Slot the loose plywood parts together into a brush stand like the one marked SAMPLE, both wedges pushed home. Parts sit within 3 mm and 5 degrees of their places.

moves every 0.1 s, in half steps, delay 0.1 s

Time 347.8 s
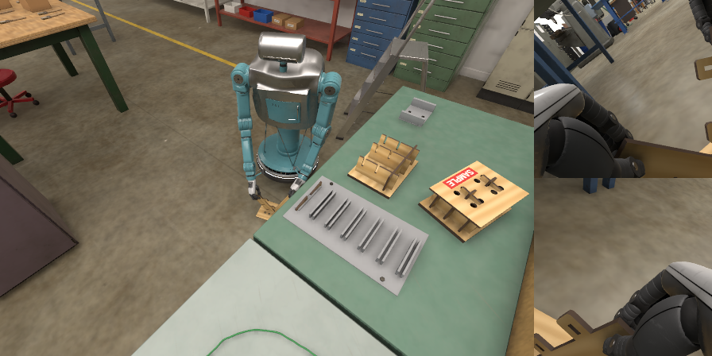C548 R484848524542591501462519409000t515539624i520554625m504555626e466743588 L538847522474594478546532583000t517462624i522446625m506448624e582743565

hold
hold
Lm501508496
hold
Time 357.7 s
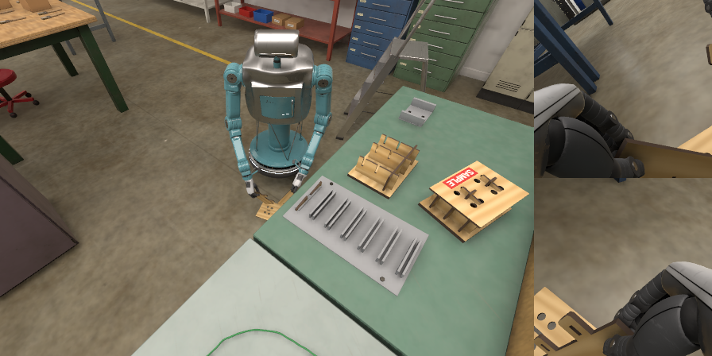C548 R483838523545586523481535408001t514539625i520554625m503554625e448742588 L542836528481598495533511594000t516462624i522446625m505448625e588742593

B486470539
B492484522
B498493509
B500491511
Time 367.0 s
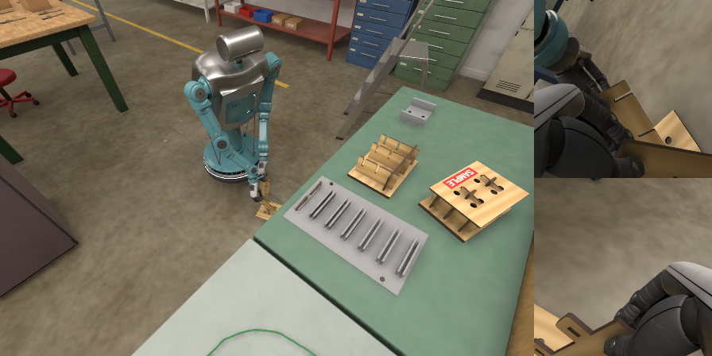C548 R487847519542590510463527411001t514539624i520554625m504555626e434740541 L491840556520598494528501596000t516462624i522446625m504447625e496742632

hold
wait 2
Rt502521491m500492496
hold
R500498500
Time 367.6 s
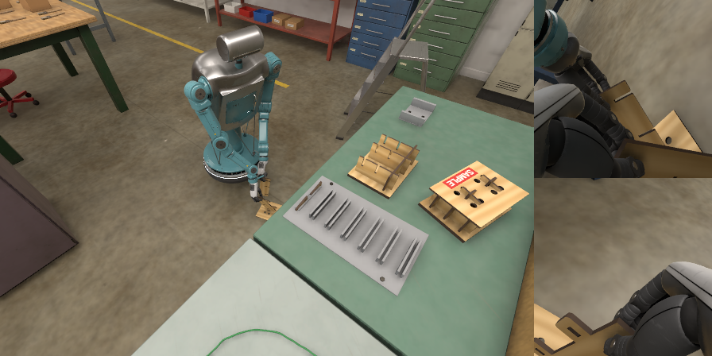C548 R487847519542590510462527411001t514539624i520554625m504555626e434740542 L491840556520598494528501596000t516462624i522446625m504447625e496742632

hold
R498498499
R498498499e496500489
Re496500489
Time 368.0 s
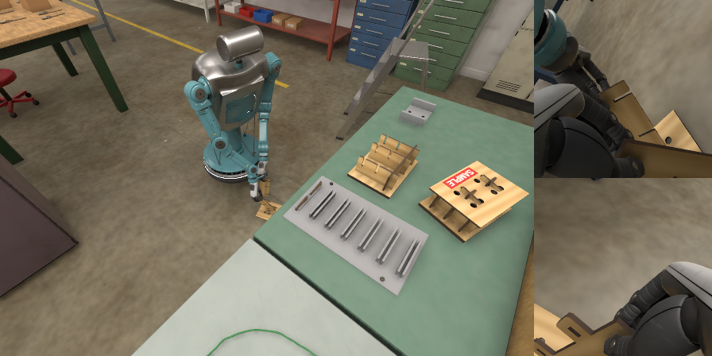C548 R487847519542590510463527411000t514539624i520554625m504555626e433740542 L491840556520598494528501596000t516462624i522446625m504447625e496742632

hold
hold
R502498501499502502500
hold
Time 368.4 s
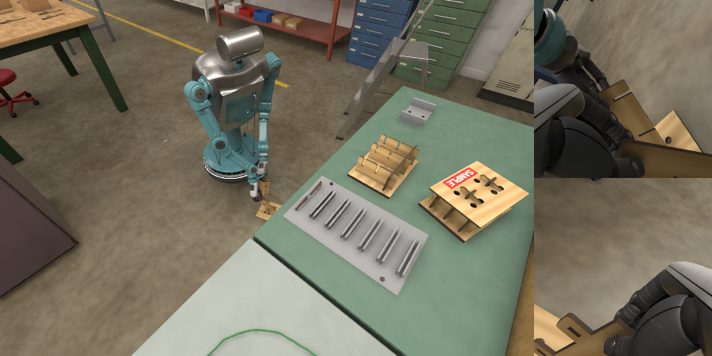C548 R487847519542590510463527411000t514539624i520554625m504555626e432740541 L491840556520598494528501596000t516462624i522446625m504447625e496742632

R503498502498504503500
R502498501496504505500
R503496502498504503500e518494499
R502498501498504503500e515494496
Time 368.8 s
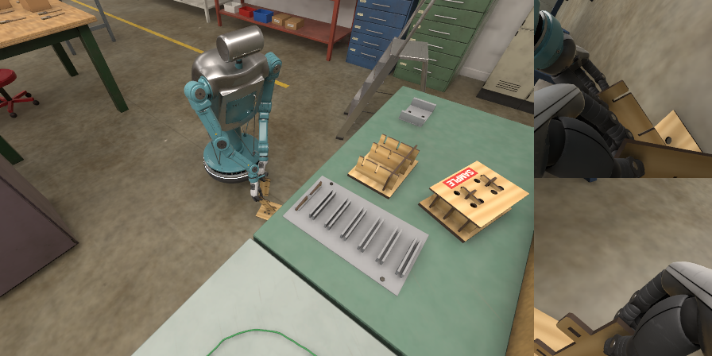C548 R488846520540591508460525412000t514539624i520554625m504555626e435740542 L491840556520598494528501596000t516462624i522446625m504447625e496742632

hold
hold
hold
hold
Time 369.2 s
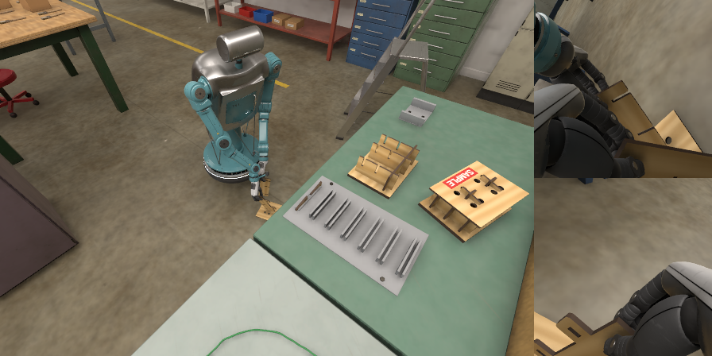C548 R488846520539592506458523412000t514539624i520554625m504555626e437739541 L491840556520598494528501596000t516462624i522446625m504447625e496742632

hold
R500502503
Rt503521491
R502502501498498499500
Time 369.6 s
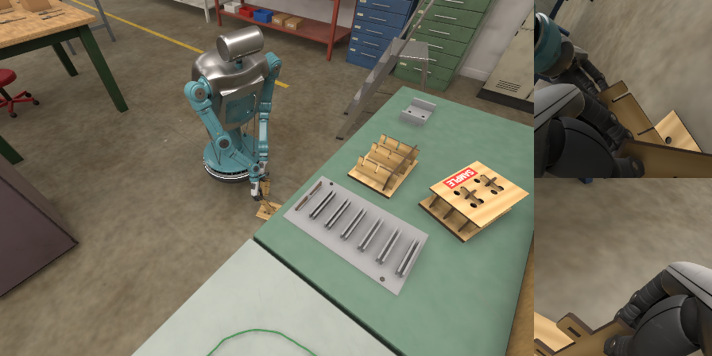C548 R488846520539592506458523412000t514539624i520554625m504555626e437739542 L491840556520598494528501596000t516462624i522446625m504447625e496742632

hold
R500502497
hold
R498500496
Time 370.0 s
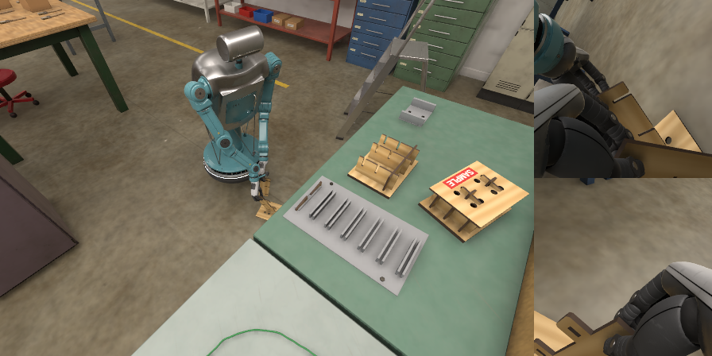C548 R488847520539592506459523412000t514539624i520554625m504555626e438739542 L491840556520598494528501596000t516462624i522446625m504447625e496742632

hold
hold
R500502503
R499502504497500500500
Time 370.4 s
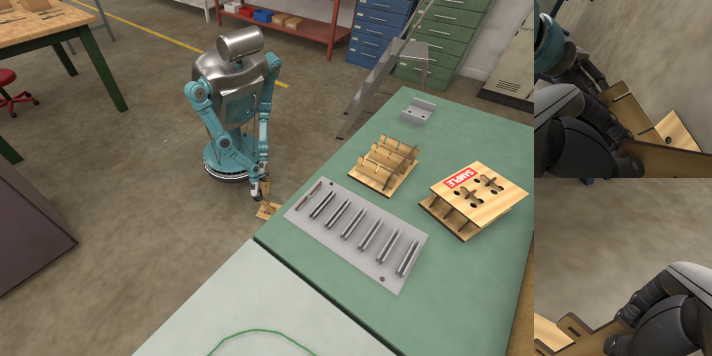C548 R488847519539592506459523412000t514539624i520554625m504555626e438739542 L491840556520598494528501596000t516462624i522446625m504447625e496742632

R499500504
R499498504497500500500
R499500504496500499500 Li498512495m500507497
R500500507
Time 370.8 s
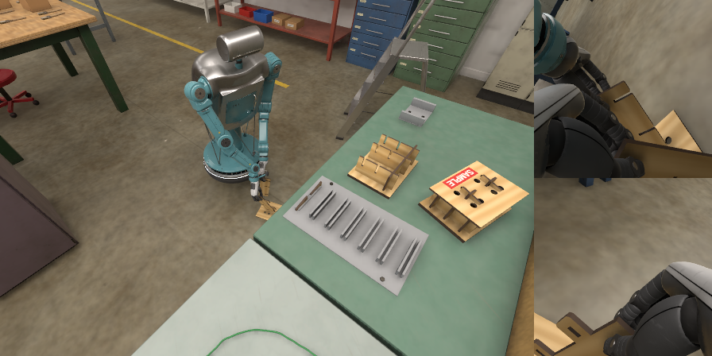C548 R487847520539592504458521412000t514539624i520554625m504555626e439738543 L491840556520598494528501596000t516462624i522446625m504447625e496742632

R500500507497502500500
R498500506498502499500
R501500508
R497500510500500497500
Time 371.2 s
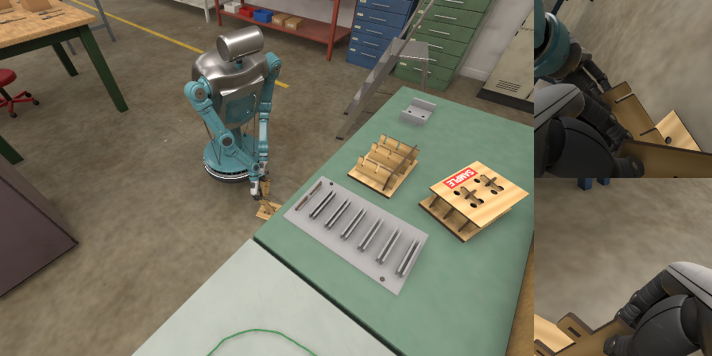C548 R487847521539592502458520411000t514539624i520554625m504555626e440738545 L491840556520598494528501596000t516462624i521446625m504447625e496742632

R498500509
R498500509497500498500
R501500508
R500500510500502497500
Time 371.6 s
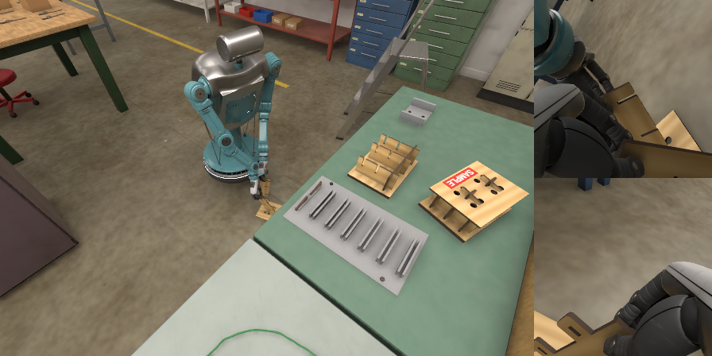C548 R487847523541591501458520411000t514539624i520554625m504555626e439739546 L491840556520598494528501596000t516462624i521446625m504447625e496742632

R500500510
R500500510502500497500
R500502510
R500502507501500498500
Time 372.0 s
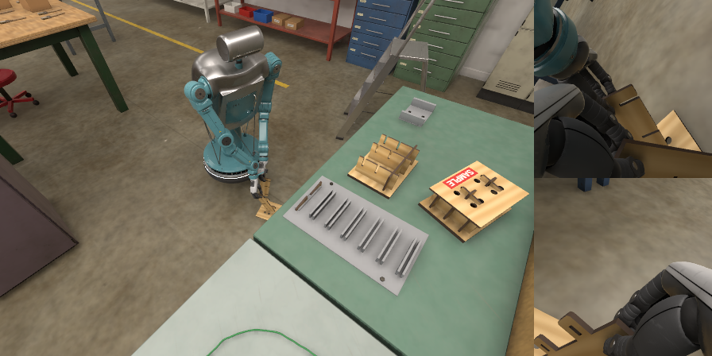C548 R487847525542591501458520412001t514539624i520554625m504555625e438739547 L491840556520598494528501596000t516462624i521446625m504447625e496742632

R502500507500500497500
R501500506
R499502504501500498500
R500502503
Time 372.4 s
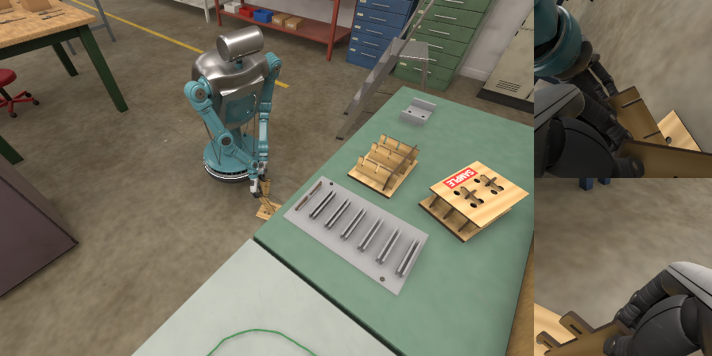C548 R487847527544590501458521412001t514539624i520554625m504555625e438739547 L491840556520598494528501596000t516462624i521446625m504447625e496742632

R502502501
hold
hold
R502502501
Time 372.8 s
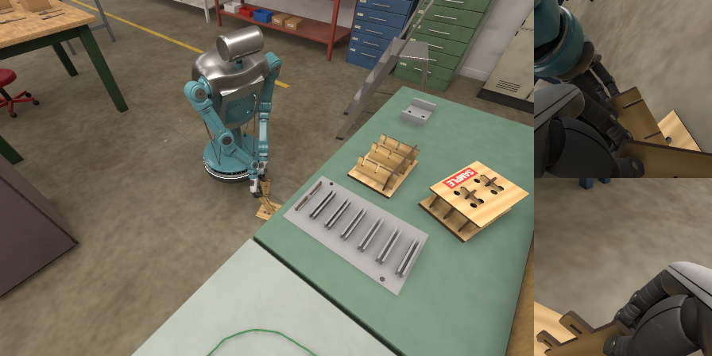C548 R487847527544590501458521412001t514539624i520554625m504555625e439739548 L491840556520598494528501596000t516462624i521446625m504447625e496742632

hold
hold
Lt501481492m501508496
hold
R500500500
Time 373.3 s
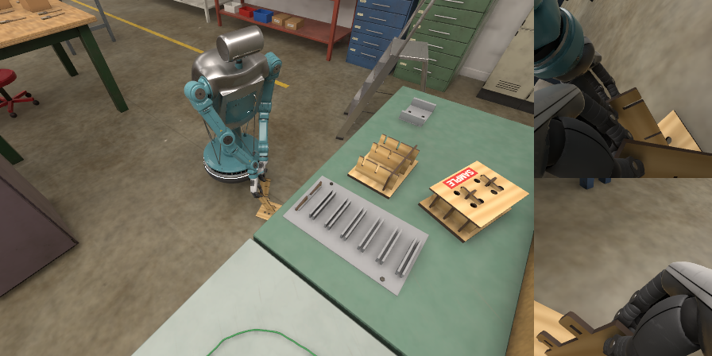C548 R487847527544590501458521412001t514539624i520554625m504555625e441738549 L491840556520598494528501596000t516462624i521446625m504447625e496742632

hold
hold
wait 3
R498500496503500500500
R498500493504500498500
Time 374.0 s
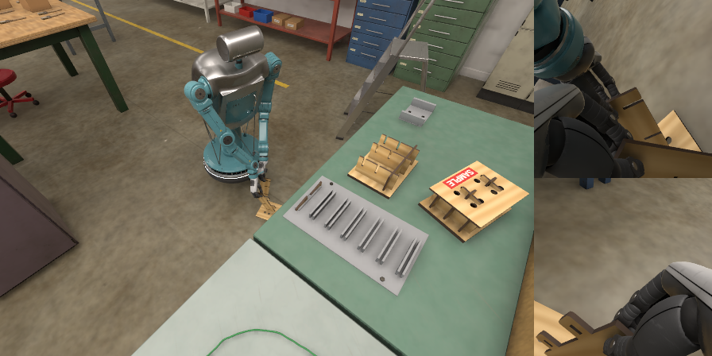C548 R487847527544590501458521412001t514539624i520554625m504555625e440738549 L491840556520598494528501596000t516462624i521446625m504447625e496742632

R496502492505502496500
R498502493507502498500
R497502490507500498500
R497500490507498498500
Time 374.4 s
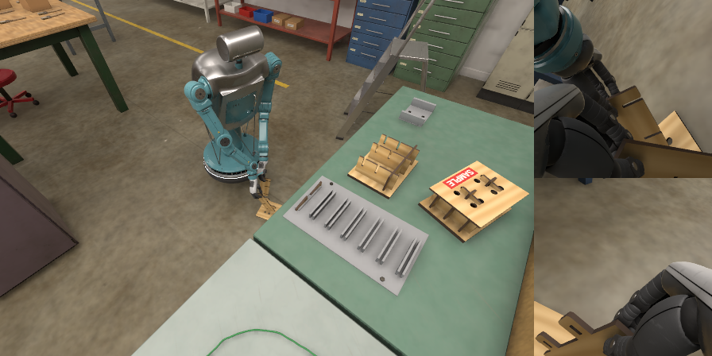C548 R487848526545589504458525413001t514539624i520554625m504555625e436739546 L491840556520598494528501596000t516462624i521446625m504447625e496742632

R496500489507500498500
R497500490
R499502492504500498500
R498502493505500496500
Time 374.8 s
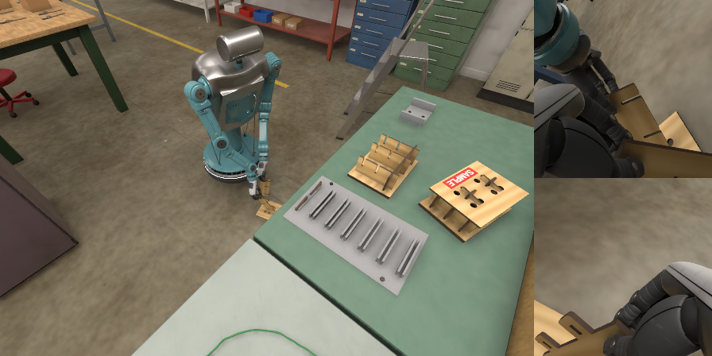C548 R486848524546588508458529414001t514539624i520554625m504555625e433740543 L491840556520598494528501596000t516462624i521446625m504447625e496742632

hold
R498500499
hold
hold
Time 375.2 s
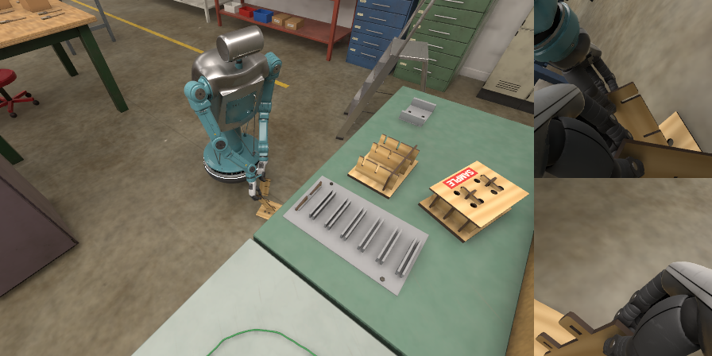C548 R486848523547588510459532414001t514539624i520554625m504555625e431741541 L491840556520598494528501596000t516462624i521446625m504447625e496742632

R498500499503500500500
R498502496
R498502493504502498500
R498502493507502498500
R495504494507502498500
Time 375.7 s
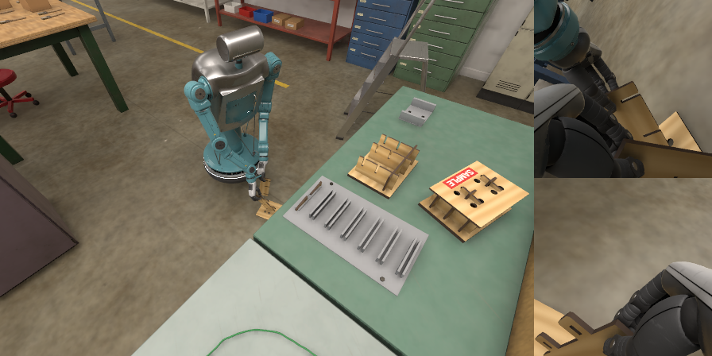C548 R486848522548587511459533415001t514539624i520554625m504555625e431741540 L491840556520598494528501596000t516462624i521446625m504447625e496742632

R496504495507502498500
R498502496507502498500
R498502493
R498504493504502498500
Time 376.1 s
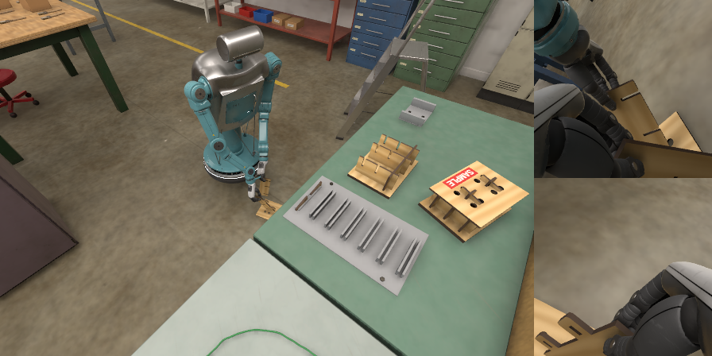C548 R485849521549586515458538418001t514539624i520554625m504555625e429741539 L491840556520598494528501596000t516462624i521446625m504447625e496742632

R498504493507502498500
R496504495507502498500
hold
R498502499503500500500
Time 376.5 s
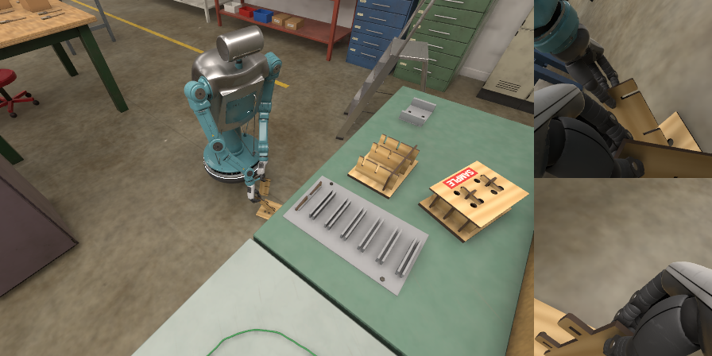C548 R484849520550585517458541419001t514539624i520554625m504555625e429741537 L491840556520598494528501596000t516462624i521446625m504447625e496742632

hold
R500500500
hold
hold
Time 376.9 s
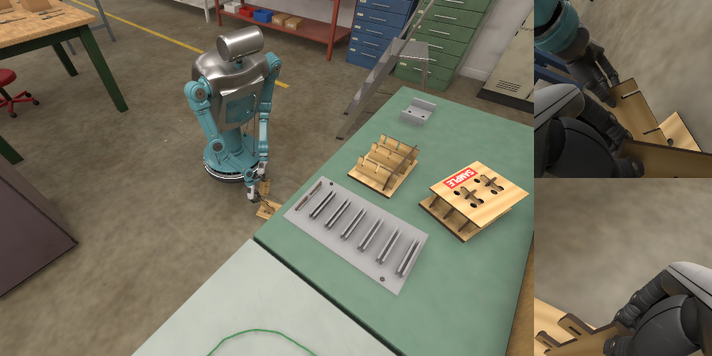C548 R484849520551584518458542420001t514539624i520554625m504555625e428741537 L491840556520598494528501596000t516462624i521446625m504447625e496742632

R500502497501502498500t504522491
R498502496504502498500
R498502493505500496500
R496504492505500496500 Lt500481493
R496504492505500496500
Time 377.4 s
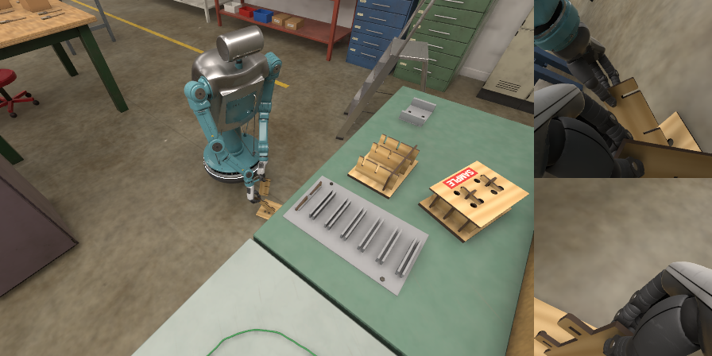C548 R484850519552583519458545421001t514539624i520554625m504555625e428741536 L491840556520598494528501596000t516462624i521446625m504447625e496742632

R498502493505500496500
R496500495
R498498496504500498500
R498498496e495498486
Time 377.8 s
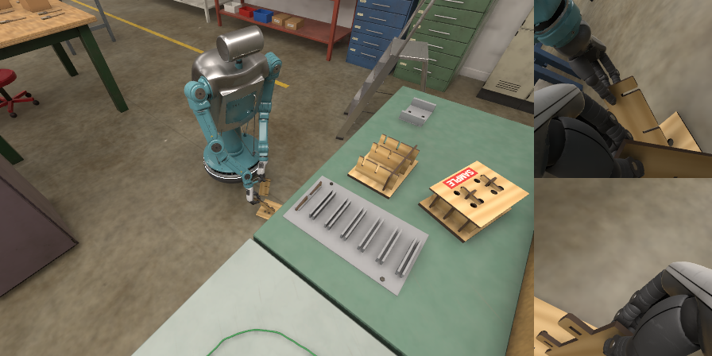C548 R483850517553582522459548422001t514539624i520554625m504555625e427740535 L491840556520598494528501596000t516462624i521446625m504447625e496742632

hold
R498498496
hold
hold
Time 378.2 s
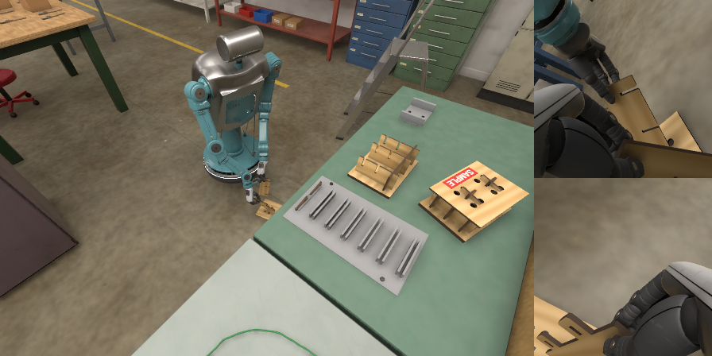C548 R483850517554581523459549423001t514539624i520554625m504555625e427740533 L491840556520598494528501596000t516462624i521446625m504447625e496742632

R502500501501500498500
Lm501509495
hold
hold
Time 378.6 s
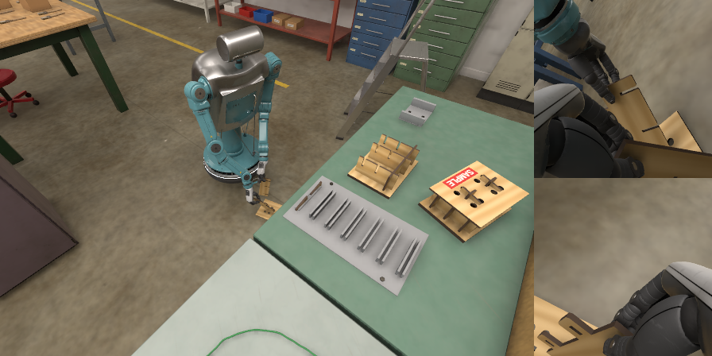C548 R483850517554581523460549423001t514539624i520554625m504555625e426740533 L491840556520598494528501596000t516462624i521446625m505447625e496742632

R500498503498500503500
R501498506495500504500
R504498511492500504500
R504496511489500504500
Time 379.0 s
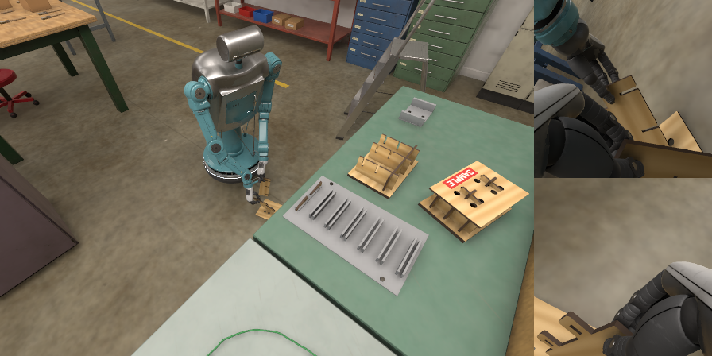C548 R483849517553582522459547422001t515539624i520554625m504555625e427740534 L491840556520598494528501596000t516462624i521446625m506447625e496742632

R504496511488500506500
R506496512488502506500
R506496512489502504500
R504496511489500504500
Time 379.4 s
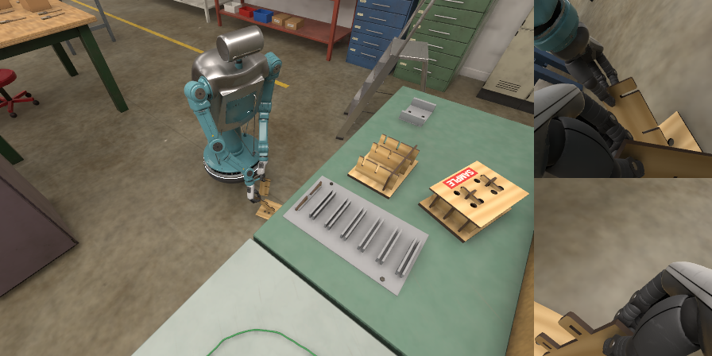C548 R484849519550586514457539419001t515539624i520554625m504555625e429740537 L491840556520598494528501596000t516462624i521446625m506447625e496742632

R504496511490500507500
R504496511490500507500
R504498511489500504500
R506498509489500504500
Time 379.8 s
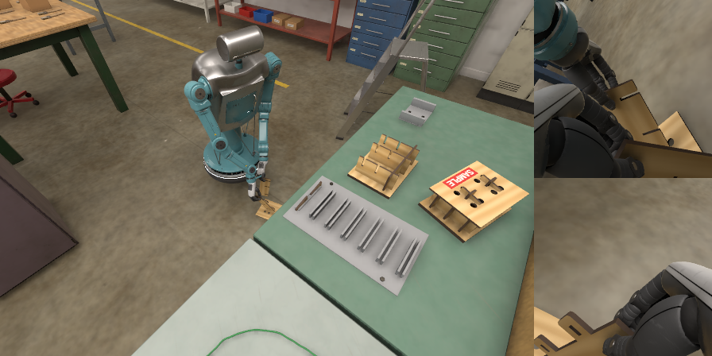C548 R485848521546588507455530416001t515539624i520554625m504554625e432740541 L491840556520598494528501596000t516462624i521446625m506447625e496742632

R505498506
R502500504496500502500
R500502503496500502500 Lt502481492m499509495
R502500504496500502500
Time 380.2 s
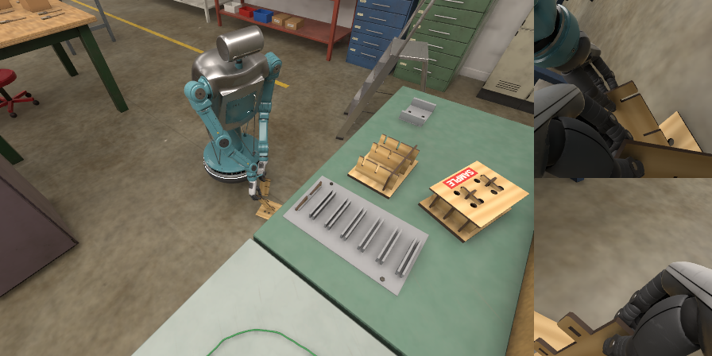C548 R485848522544590503454525415001t515539624i520554625m504554625e436739544 L491840556520598494528501596000t516462624i521446625m506447625e496742632

hold
hold
hold
hold
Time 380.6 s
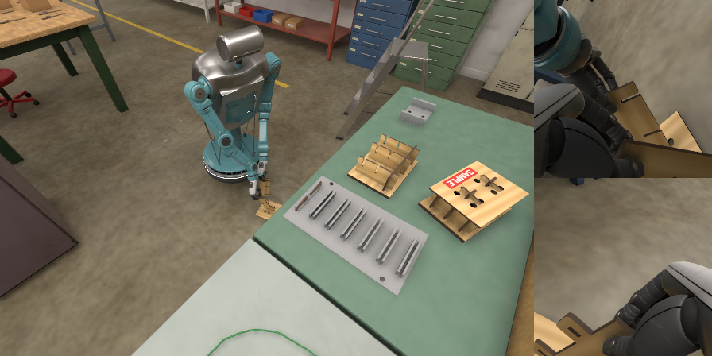C548 R486848523543590501454523414001t515539624i520554625m504555625e439739546 L491840556520598494528501596000t516462624i521446625m504448625e496742632

hold
R500502500
hold
R500502500
hold
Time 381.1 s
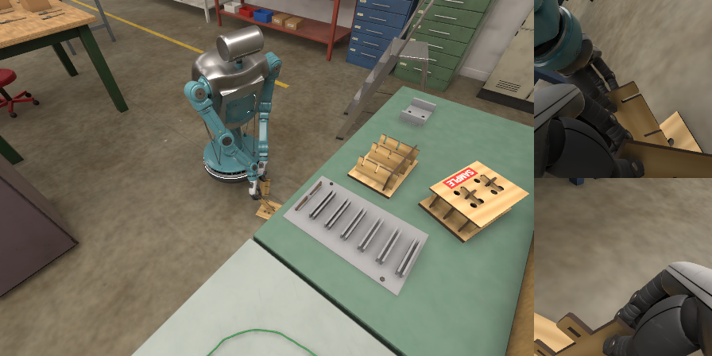C548 R485848523543590501454523414001t515539624i520554625m504555625e440738546 L491840556520598494528501596000t516462624i521446625m504448625e496742632

hold
R501502498
hold
R499500502
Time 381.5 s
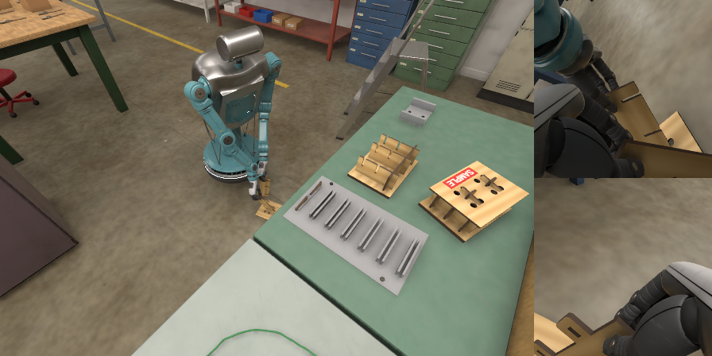C548 R486848523543590501454523414000t515539624i520554625m504555625e441738547 L491840556520598494528501596000t516462624i521446625m504448625e496742632

hold
R499500502
hold
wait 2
R500500497503502500500
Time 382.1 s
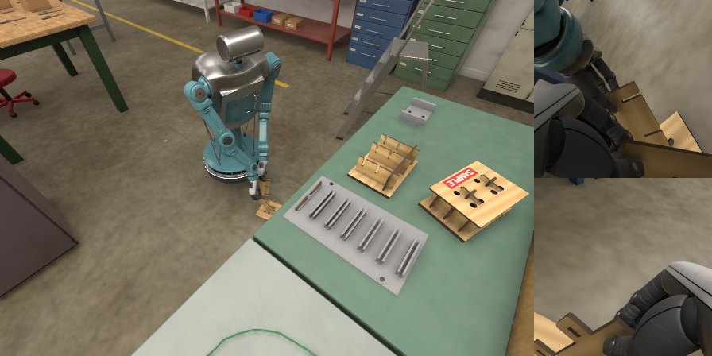C548 R485848523543590501454523414000t515539624i520554625m504555625e441738547 L491840556520598494528501596000t516462624i521446625m504448625e496742632

R498502496504502498500
R496502492504500498500
R496502492505500496500
R494502491505500496500
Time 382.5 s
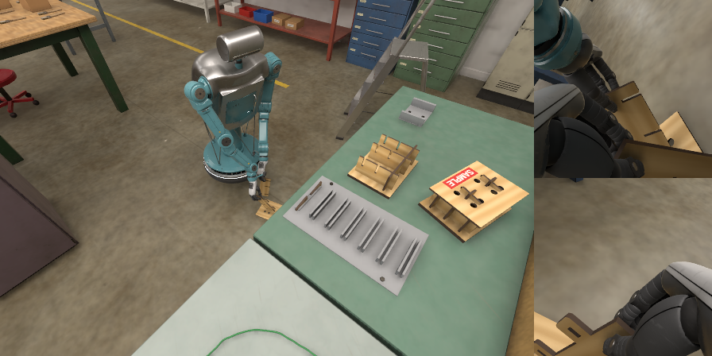C548 R485848522544590503454525415001t515539624i520554625m504555625e438739545 L491840556520598493528501596000t516462624i521446625m504448625e496742632

R496502492505500496500
R498502493507500498500 Lt501481493m501508496
R496502492507500498500
R496502492505500496500
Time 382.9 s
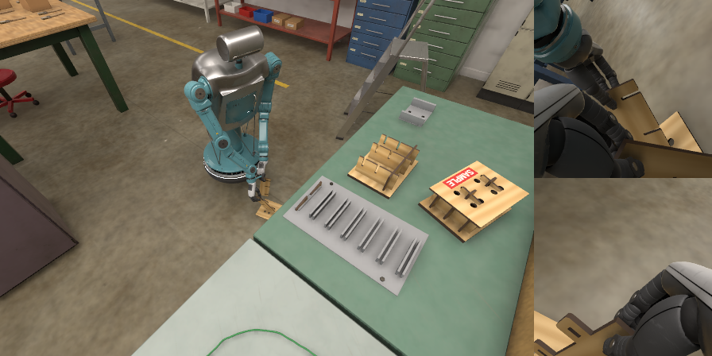C548 R484849521546589507455530416001t515539624i520554625m504555625e434740542 L491840556520598494528501596000t516462624i521446625m504448625e496742632

R495504494505500496500
R496502495505500496500
R498502496505500496500
R498502496
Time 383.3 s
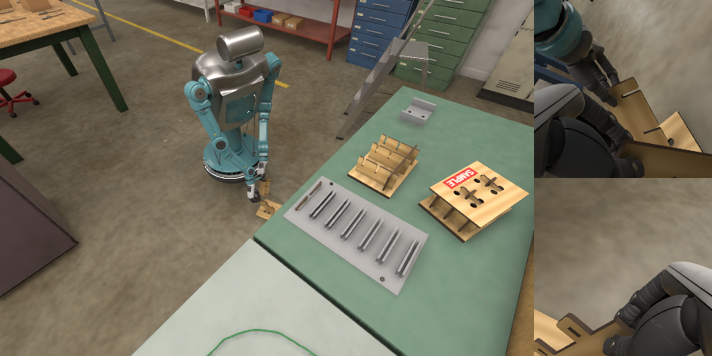C548 R484849519548587510456534417001t515539624i520554625m504555625e432740540 L491840556520598494528501596000t516462624i521446625m504448625e496742632

hold
hold
hold
R498502499503500500500
R496502495
